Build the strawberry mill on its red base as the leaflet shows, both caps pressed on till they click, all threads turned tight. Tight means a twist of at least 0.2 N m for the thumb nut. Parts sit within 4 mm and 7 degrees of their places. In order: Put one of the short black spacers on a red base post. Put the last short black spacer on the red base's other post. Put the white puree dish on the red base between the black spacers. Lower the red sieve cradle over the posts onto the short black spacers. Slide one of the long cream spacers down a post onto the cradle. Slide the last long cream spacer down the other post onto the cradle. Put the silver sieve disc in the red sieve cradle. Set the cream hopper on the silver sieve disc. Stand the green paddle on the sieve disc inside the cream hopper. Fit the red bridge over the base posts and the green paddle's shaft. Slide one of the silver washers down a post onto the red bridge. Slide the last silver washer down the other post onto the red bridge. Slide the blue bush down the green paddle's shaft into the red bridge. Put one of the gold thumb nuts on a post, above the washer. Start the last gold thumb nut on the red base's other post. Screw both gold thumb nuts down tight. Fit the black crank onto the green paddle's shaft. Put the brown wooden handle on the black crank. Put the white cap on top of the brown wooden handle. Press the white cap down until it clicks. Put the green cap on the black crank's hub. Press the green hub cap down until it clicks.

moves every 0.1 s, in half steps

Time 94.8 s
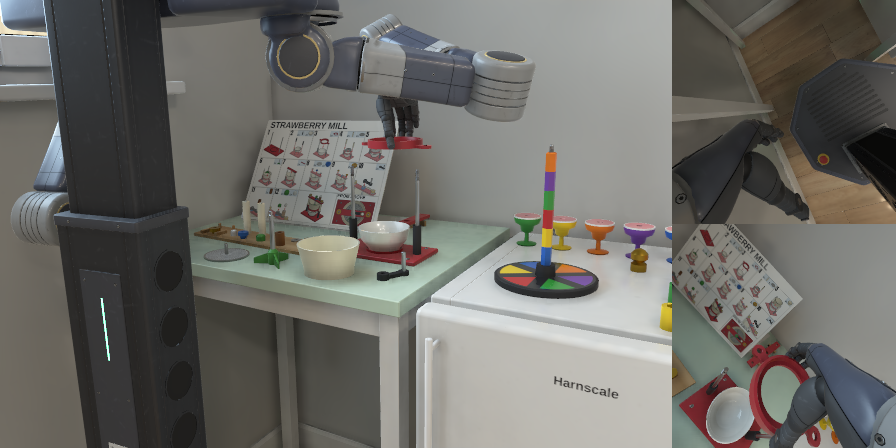C513 R526532574501600503526497596096t500485619i523609620m503611620r485608619l472616593e560504483 L397660541477574437474433430096t515512623i521394624m504394625r487393622l472396602e377553502

R466500474499470501500
R476514481500476500500e492516474
R486524491500482500500e493518479
R493524496500490500500
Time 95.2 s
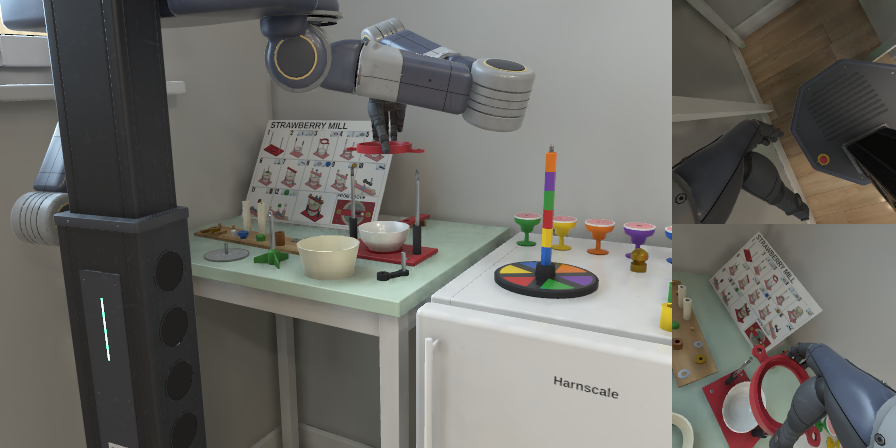C513 R522534570500600503509497600096t500485619i523609620m503611620r485608619l472616593e558507478 L397660541477574437474433430096t515512623i521394624m504394625r487393622l472396602e377553502

R496516499
R499508499
R499502499
hold
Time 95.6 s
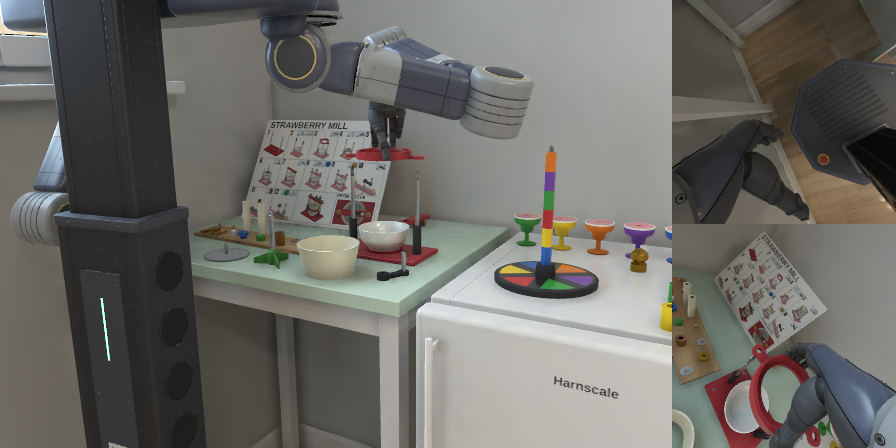C513 R521537570500600503506497600096t500485619i523609620m503611620r485608619l472616593e558509477 L397660541477574437474433430096t515512623i521394624m504394625r487393622l472396602e377553502

hold
hold
R497508500500506500500
R496518501500510500500
R496522501
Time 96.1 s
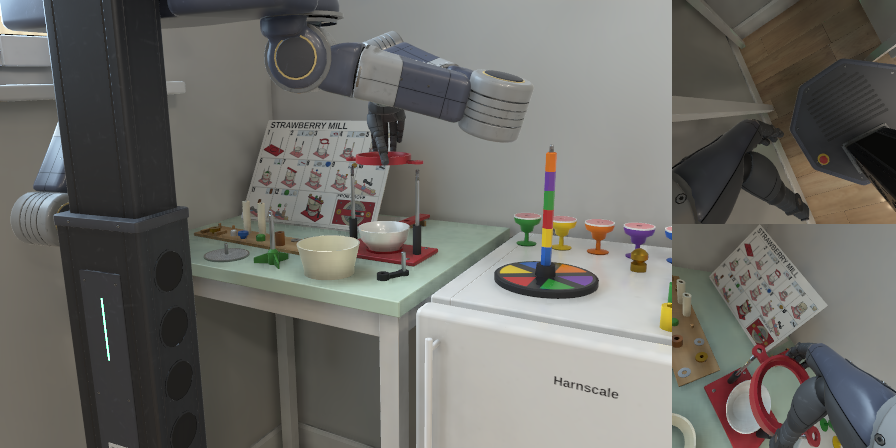C513 R521540570500600503510497599096t500485619i523609620m503611620r485608619l472616593e557510477 L397660541477574437474433430096t515512623i521394624m504394625r487393622l472396602e377553502

R497520500500502500500
R499516499
R499518499
R499530499
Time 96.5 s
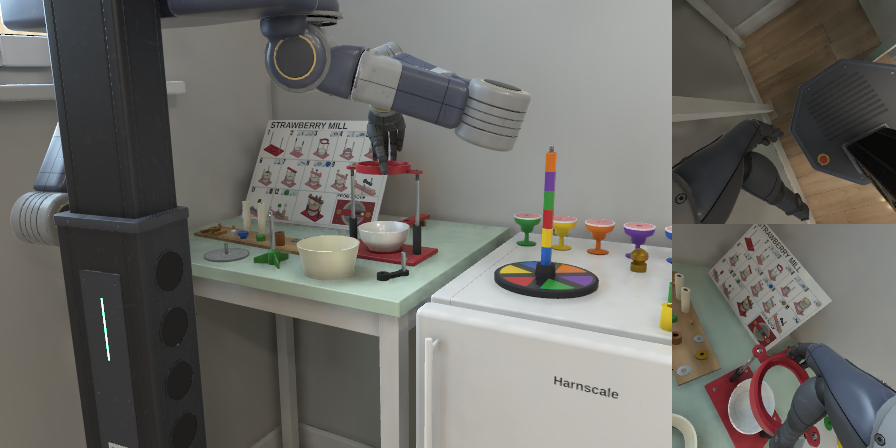C513 R521545570500600503511497599096t500485619i523609620m503611620r485608619l472616593e556514477 L397660541477574437474433430096t515512623i521394624m504394625r487393622l472396602e377553502

R499544499e487522484
R497554497e485526482
R497558497e482532481
R496560499e480534483
